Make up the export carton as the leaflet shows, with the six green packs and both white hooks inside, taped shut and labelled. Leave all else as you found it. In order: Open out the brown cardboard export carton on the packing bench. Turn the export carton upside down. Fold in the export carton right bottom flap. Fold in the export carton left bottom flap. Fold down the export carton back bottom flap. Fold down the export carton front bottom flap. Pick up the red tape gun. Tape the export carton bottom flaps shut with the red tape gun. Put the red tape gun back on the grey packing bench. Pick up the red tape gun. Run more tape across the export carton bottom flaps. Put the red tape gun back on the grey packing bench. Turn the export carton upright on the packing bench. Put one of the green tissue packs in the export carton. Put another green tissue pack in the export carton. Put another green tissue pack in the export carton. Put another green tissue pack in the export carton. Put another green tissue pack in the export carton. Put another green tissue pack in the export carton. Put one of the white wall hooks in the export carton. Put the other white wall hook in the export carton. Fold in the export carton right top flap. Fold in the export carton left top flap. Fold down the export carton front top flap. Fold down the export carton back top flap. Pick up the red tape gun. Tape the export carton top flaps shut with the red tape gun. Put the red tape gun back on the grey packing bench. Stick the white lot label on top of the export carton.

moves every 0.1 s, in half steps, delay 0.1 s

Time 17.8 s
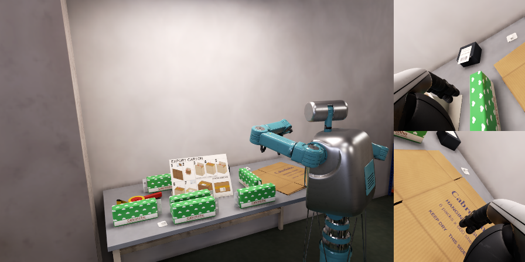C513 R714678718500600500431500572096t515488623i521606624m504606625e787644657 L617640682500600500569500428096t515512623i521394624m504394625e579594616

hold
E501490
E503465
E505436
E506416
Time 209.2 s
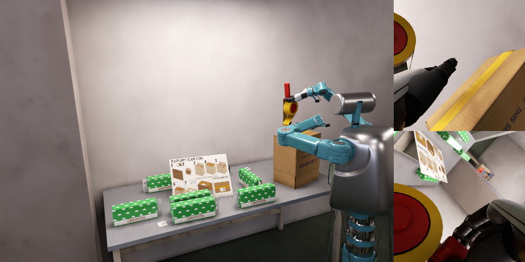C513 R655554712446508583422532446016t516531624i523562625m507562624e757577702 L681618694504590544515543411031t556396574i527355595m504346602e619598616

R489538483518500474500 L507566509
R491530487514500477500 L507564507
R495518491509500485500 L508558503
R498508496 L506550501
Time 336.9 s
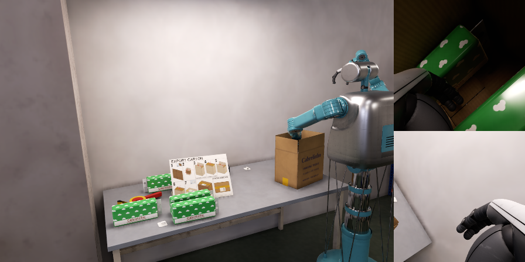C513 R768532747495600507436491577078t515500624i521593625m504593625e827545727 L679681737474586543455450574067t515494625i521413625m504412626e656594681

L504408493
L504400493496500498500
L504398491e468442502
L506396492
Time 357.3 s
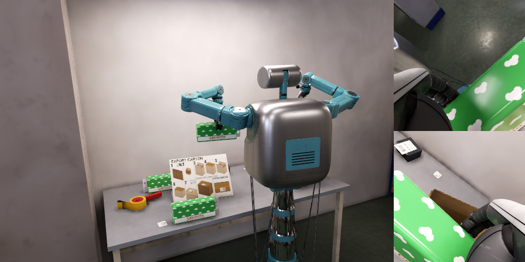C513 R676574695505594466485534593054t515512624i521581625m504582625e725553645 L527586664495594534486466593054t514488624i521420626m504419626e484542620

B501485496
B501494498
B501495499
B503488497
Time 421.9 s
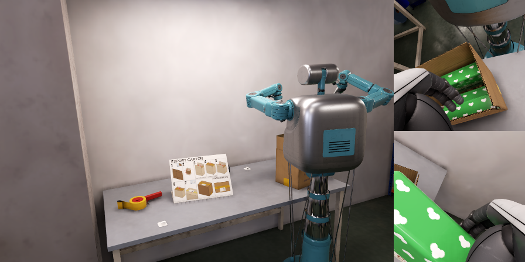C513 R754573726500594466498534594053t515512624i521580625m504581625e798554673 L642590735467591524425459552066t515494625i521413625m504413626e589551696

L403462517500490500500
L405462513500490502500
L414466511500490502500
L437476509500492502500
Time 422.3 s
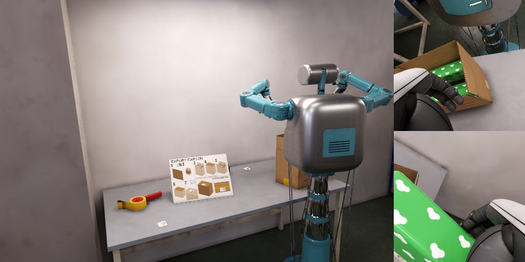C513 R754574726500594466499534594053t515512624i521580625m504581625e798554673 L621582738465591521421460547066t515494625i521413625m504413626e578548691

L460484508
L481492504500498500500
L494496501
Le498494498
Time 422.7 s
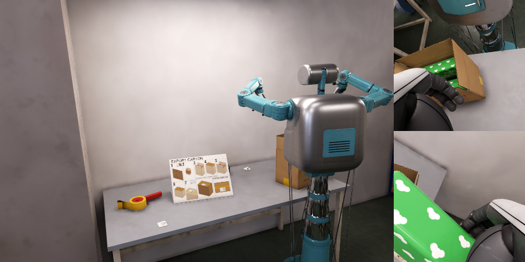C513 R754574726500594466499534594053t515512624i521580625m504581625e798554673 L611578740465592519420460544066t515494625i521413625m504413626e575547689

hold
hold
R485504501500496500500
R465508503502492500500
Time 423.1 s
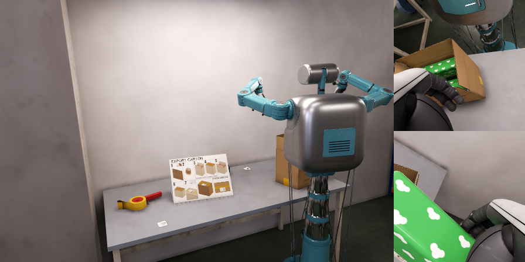C513 R754574726500594466499534594053t515512624i521580625m504581625e798554673 L611578740464591519420460544066t515494625i521413625m504413626e575546689

R438514505504486501500
R415518507504480501500
R402524508504476501500
R396526509505474503500
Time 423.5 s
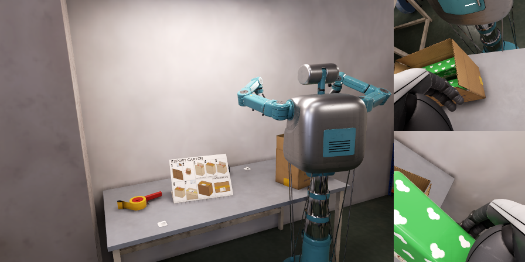C513 R742577727503595468489532594053t515512624i521580625m504581625e794554678 L611578740464591519420460544066t515494625i521413625m504413626e575546689

R394526507505474503500
R394524507506474501500
R394526507506474501500e444502554
R396526509505474503500e441500549
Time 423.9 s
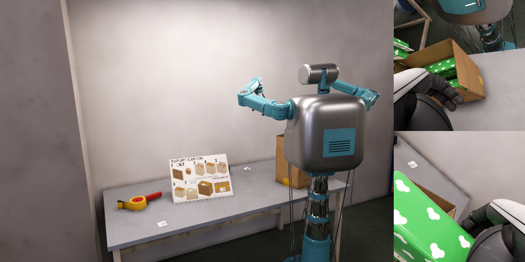C513 R720582729508596473470528591053t515512624i521580625m504581625e784556690 L611578740464591519420459544066t515494625i521413625m504413626e575546689

R400524508505474503500
R409522506505478503500
R432516504504484503500
R454510503502488500500
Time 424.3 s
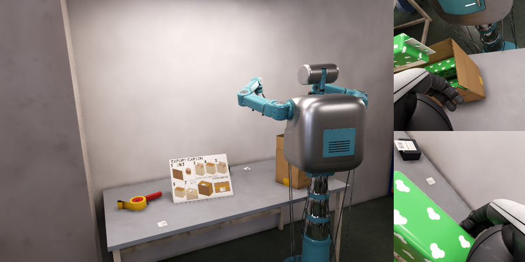C513 R698588730511597478454525585053t515512624i521580625m504581625e771557700 L611578740464591519420460544066t515494625i521413625m504413626e575547689

R479504502502494500500
R494500501
hold
hold
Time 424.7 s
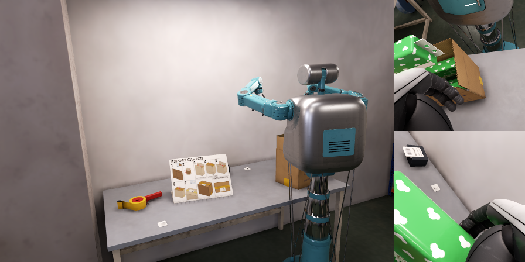C513 R692590731512597480449523583053t515512624i521580625m504581625e767558703 L611578740464591519420460544066t515494625i521413625m504413626e575547689

R500514500
R500532500
R500556500
R500576500
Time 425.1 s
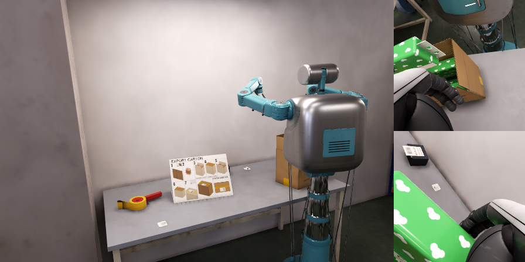C513 R692593731512597480449523583053t515512624i521580625m504581625e767559702 L611578740464591519420460544066t515494625i521413625m504413626e575547689

R500590500
R500596500
R500596498e508542491
R500590498e504538493
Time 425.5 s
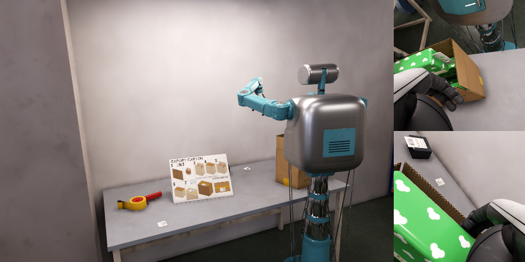C513 R692612731512597480449523583053t515512624i521580625m504581625e769569701 L611578740464591519420460544066t515494625i521413625m504413626e575547689

R500576500e502536492
R500566500e499532494 L500500500
R498556500e499526494
R500552500e497524495
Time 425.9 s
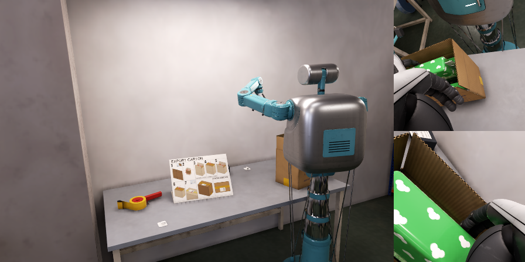C513 R692629731512597480449523583053t515512624i521580625m504581625e769577700 L611578740464591519420460544066t515494625i521413625m504413626e575547689

R500548500
R500550500
R500550500
R500548500
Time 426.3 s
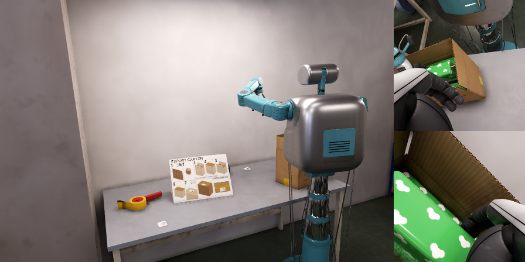C513 R692641731512597480449524583053t515512624i521580625m504581625e769582698 L611578740464591519420460544066t515494625i521413625m504413626e575547689

R500546500
R500542500
R498530500
R500520500
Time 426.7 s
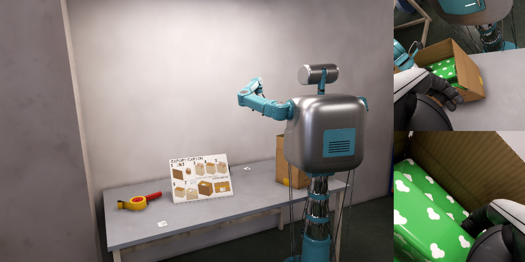C513 R692651731512597480449524583053t515512624i521580625m504581625e767588697 L611578740464591519420460544066t515494625i521413625m504413626e575547689

hold
hold
hold
R500500502500500500500
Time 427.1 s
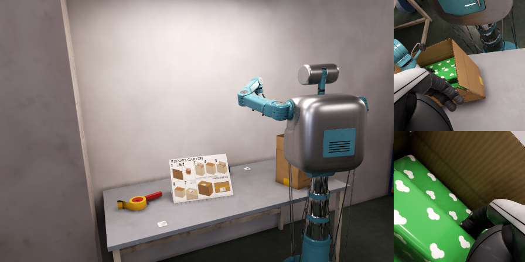C513 R692653731512597481449522583053t515512624i521580625m504580625e767589697 L611578740464591519420460544066t515494625i521413625m504413626e575547689

hold
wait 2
R500500500500500500500
hold
hold
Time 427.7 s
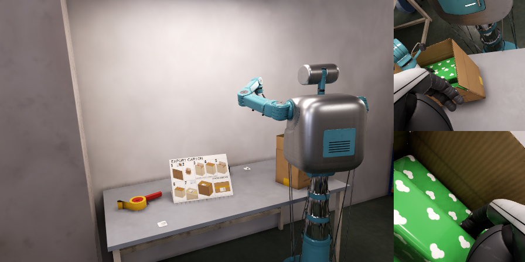C513 R692653731512598482449522583053t515512624i521580625m504580625e767589697 L611578740464591519420460544066t515494625i521413625m504413626e575547689

hold
Rt501527495i499483497m501490498
Rt500513499i500492499m500495499
Rt500499500i500501500m499500500
Rm500501500
Rt500499500i500502500m500502500
Rt500499500i500503500m500503500
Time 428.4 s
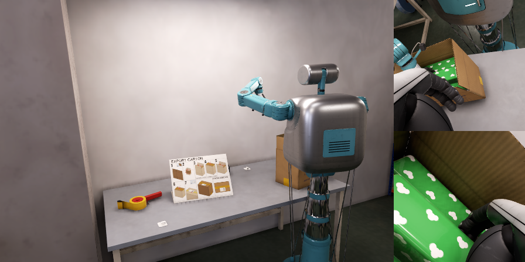C513 R692653731511598482449522583056t515509624i521581625m504580625e768589697 L611578740464591519420460544066t515494625i521413625m504413626e575547689

Rt500497500i500505500m500505500
Rt500495500i500509500m500510501
Ri500510500m500511501
Rt500498500i500511500m501512501
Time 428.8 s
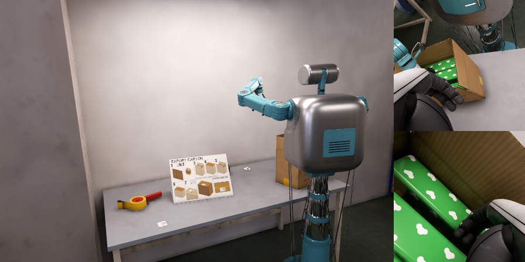C513 R692653731512598481449522583060t515507624i521582625m504582624e768589697 L611578739464591519420460544066t515494625i521413625m504413626e575547689

Ri500511500m501512501
Rm501510500
Ri500508499m501509500
hold
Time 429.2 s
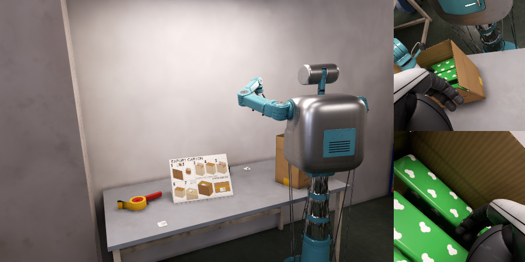C513 R692652731512598482449522583069t515505624i521589626m504589625e768589697 L611578739464591519420460544066t515494625i521413625m504413626e575547689

hold
Ri499505499
Rm500506500
hold
R497500504i500504499
R498492502496500499500
R498472502
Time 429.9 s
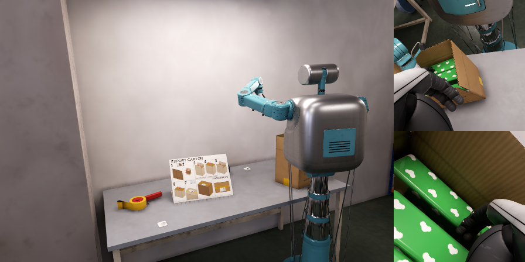C513 R692652731512598482449522583070t515505624i521590625m504590625e768589697 L611578739464591519420460544066t515494625i521413625m504413626e575547689

R497448504i500502500m501503500
R500426502498500498500i500496501m500495500
R498410502496500497500i500495501m500493500
R497398504495500497500
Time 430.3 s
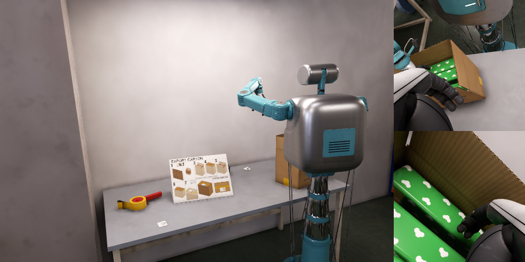C513 R692642731512597480449524583073t515505624i521593625m505594625e768584698 L611578740464591519420460544066t515494625i521413625m504413626e575547689

R497392505495498497500e492442519
R499392506495498497500e492438517
R503392505495500497500
R518398504
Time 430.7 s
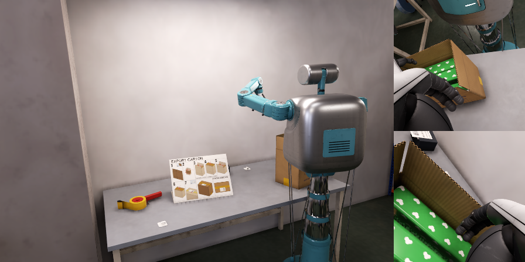C513 R691620732514596477449527582069t515505624i521589625m504589625e767572702 L611578740464591519420460544066t515494625i521413625m504413626e575547689

R537410500496500499500
R562424495
R582436490
R594446489
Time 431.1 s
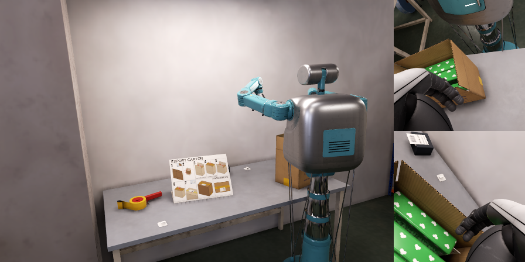C513 R699600732515596475450529581069t515505624i521589625m504589625e771563700 L610578740464591519420460544066t515494625i521413625m504413626e575547689

R598452490
R600456490
R600456490
R602456489e551482443
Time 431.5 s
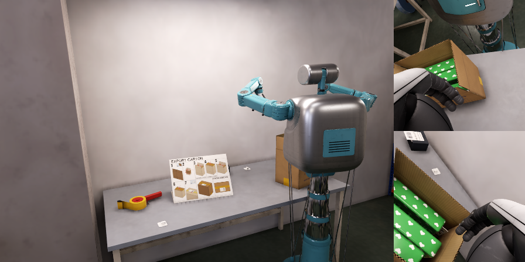C513 R720589730515596475450529581069t515505624i521589625m504589625e785560689 L611578740464591519420460544066t515494625i521413625m504413626e575547689

R602456489e545484442
R598456490e535488448
R592458491e527490457
R575466491e519492467
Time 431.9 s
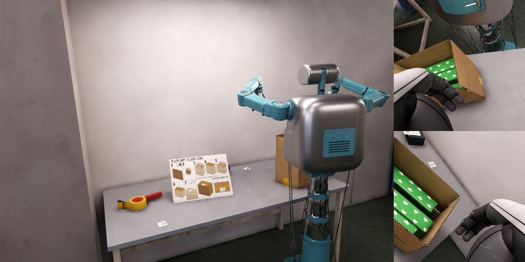C513 R742579727515596475450529581069t515505624i521589625m504589625e795557677 L611578740464591519420460544066t515494625i521413625m504413626e575547689

R552478495e513494476
R529488498
hold
R502498500
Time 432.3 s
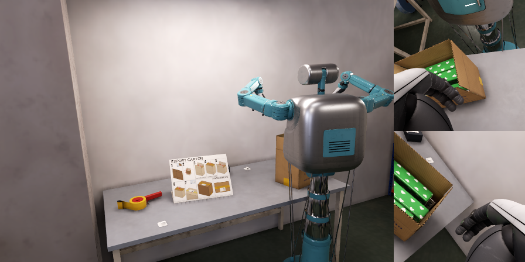C513 R754574726515596474450530581069t515505624i521589625m504589625e799556671 L611578740464591519420460544066t515494625i521413625m504413626e575547689

hold
hold
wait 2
R500500502
hold
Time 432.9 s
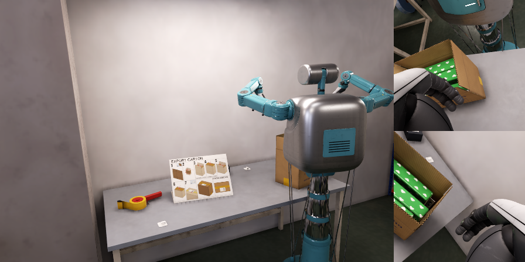C513 R754574726515595474450530581069t515505624i521589625m504589625e799556671 L611578740464591519420460544066t515494625i521413625m504413626e575547689

hold
hold
B499504501
B495513505
B491526509
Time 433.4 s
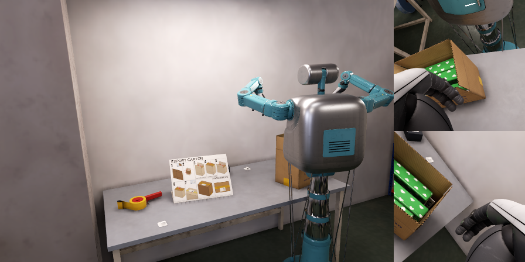C513 R754574726515595474450530581069t515505624i521589625m504589625e798556672 L610578740464591519420459544066t515494625i521413625m504413626e574547688

R491496496500500498500 B487538513
B483547516
R494498499 B480553518
B480556519
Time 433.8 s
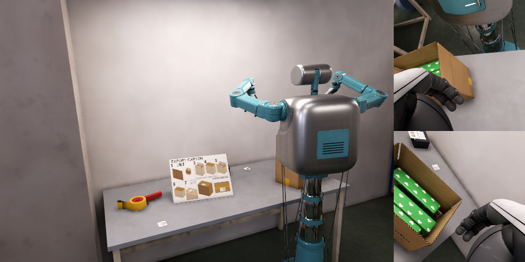C513 R735574723517595475447530579069t515505624i521589625m504589625e781556669 L591578730464591518418459541066t515494625i521413625m504413626e557547678

B480556519
B481552518
B483545516
B487536512
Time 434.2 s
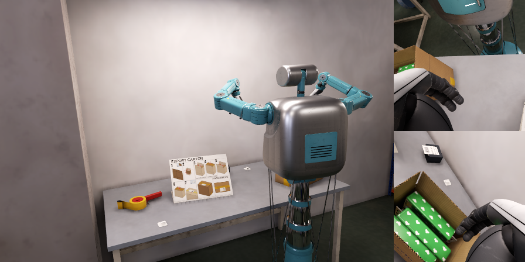C513 R705573715518595476442530576069t515505624i521589625m504589625e755556664 L560579714463592516416460536066t515494625i521413625m504413626e530547660

B491525508
B496512504
B498507503
B497513505
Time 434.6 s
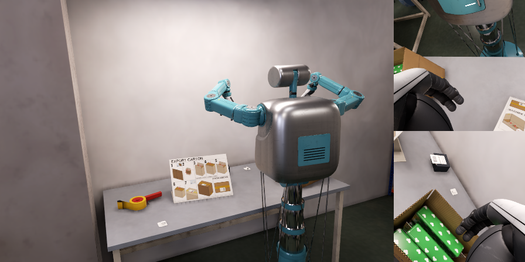C513 R690573710519595477440530574069t515505624i521589625m504589625e742556661 L546578705463592515415460533066t515494625i521413625m504413626e517547650

B495526510
B491540514
B488551518
B487556520
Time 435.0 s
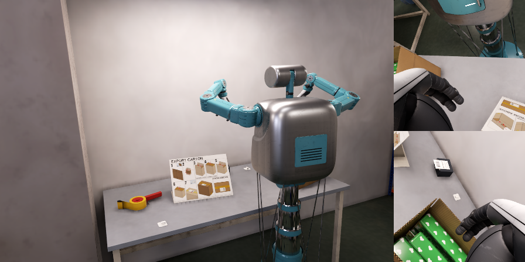C513 R679574708519595477438530573069t515505624i521589625m504589625e730556660 L535578699462591513414459531066t515494625i521413625m504413626e506547643

B487558521
B487557520
B488552518
B490544516
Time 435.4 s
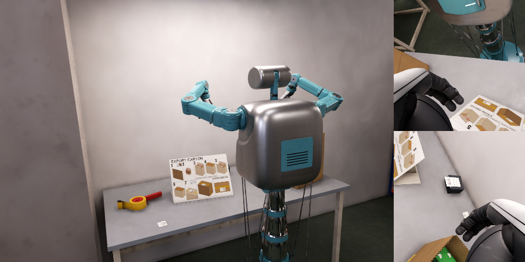C513 R647574699521595478434530569069t515505624i521589625m504589625e702556655 L504578681461591511412460525066t515494625i521413625m504413626e480547624

B492534513
B495522508
hold
hold
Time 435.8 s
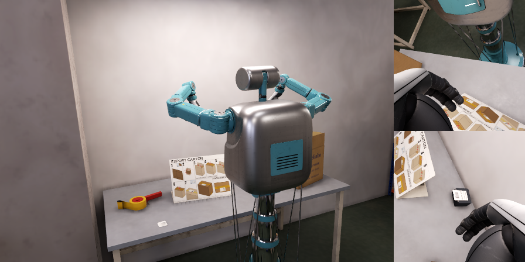C513 R628573693522595479431530566069t515505624i521589625m504589625e685556651 L485578669461592510411460522066t515494625i521413625m504413626e464547611

hold
hold
hold
hold
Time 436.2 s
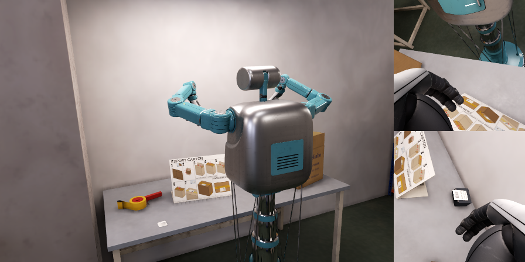C513 R629574694522595479431530566069t515505624i521589625m504589625e686556651 L487578670461591509411459522066t515494625i521413625m504413626e465547611

hold
hold
hold
hold
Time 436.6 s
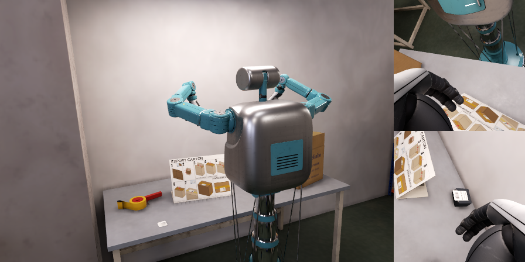C513 R629574693522595479431530566069t515505624i521589625m504589625e685556651 L486578670461591510411460522066t515494625i521413625m504413626e464547611

L497500496501494498500t500498500i500503500m500503500
L496500494501488498500t500492500i500508500m500508500
L490500488504480497500t500489500i500512500m500512500
L486500484506472496500t500489500i500512500m500512500
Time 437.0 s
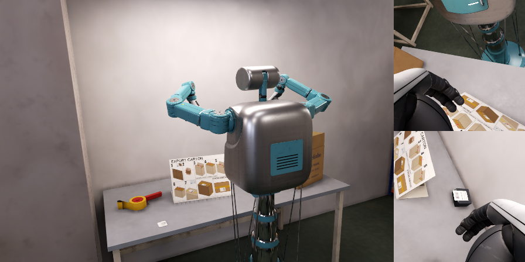C513 R629574693522595479431530566069t515505624i521589625m504589625e685556651 L486578669461592508410460518060t515491625i521416625m504416626e463547610

L482500482505466494500t500490500i500505500m500506500
L484500483505464494500t500497500i500504500m500504500
L485500481505462494500t500497500
L483500480505462494500m500502499
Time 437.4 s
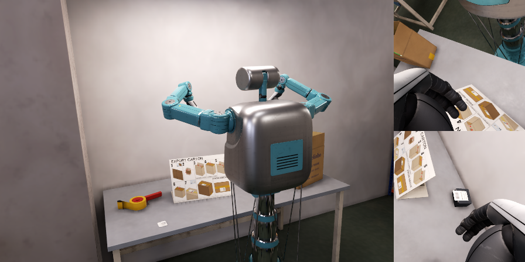C513 R628573693522595479431530566069t515505624i521589625m504589625e685556651 L483578665463593503407463495038t515480625i521427625m504427626e457548604

L481500479507464495500t500494499i500505499m500503499
L482506478506464496500t500499500i500501500m500501500
L478524473504464496500i500499500m500499500e469510445
L472546466505464494500
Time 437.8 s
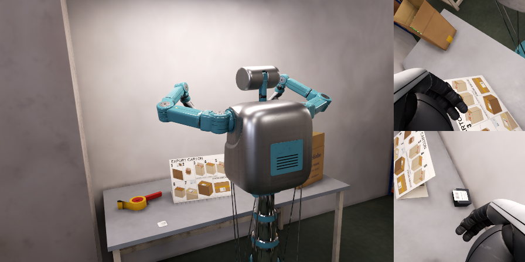C513 R629573693522595479431530566069t515505624i521589625m504589625e685556651 L479579660466594498411467467031t515476624i521431625m504430625e452550595

L467566459505464494500
L462582454505464494500
L460588451507464495500
L460590451507464495500
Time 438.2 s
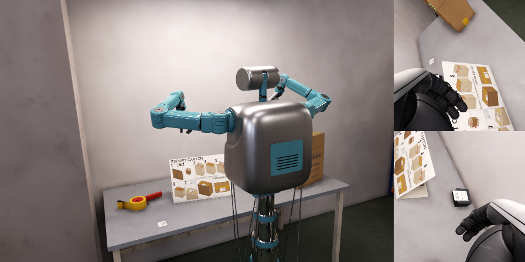C513 R629573693522595479431530566069t515505624i521589625m504589625e685556652 L473592652471596493422472443034t515478625i521429625m504428625e444557579

L461590452505464494500
L461590452505464494500
L460590451507464495500
L460590451507464495500
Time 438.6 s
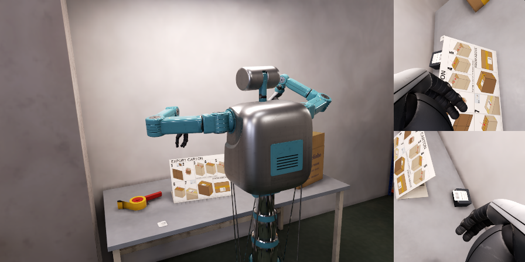C513 R629573693522595479431530566069t515505624i521589625m504589625e685556652 L464612641478597490440478423034t515478625i521429625m504428625e442563560

L460588451505464494500
L460590451505464494500
L460590451507464495500
L461590449506464496500
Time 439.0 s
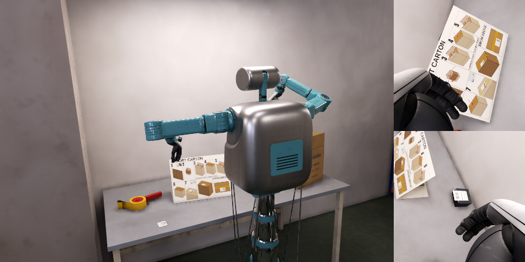C513 R629574693522595479431530566069t515505624i521589625m504589625e685556652 L456632630485598489462484409034t515478625i521429625m504428625e443565545

L461590449506464496500
L460590451507464495500
L459590453507462495500
L461588454504464496500
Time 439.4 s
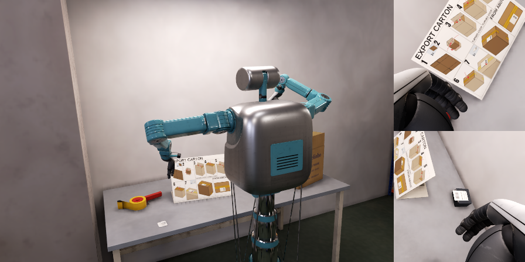C513 R629574693522595479431530566069t515505624i521589625m504589625e685556652 L448651619491599491488490401034t515478625i521429625m504428625e445565538

L466580456504468496500
L469570460506472496500
L471564463506474496500
L474560467504474497500
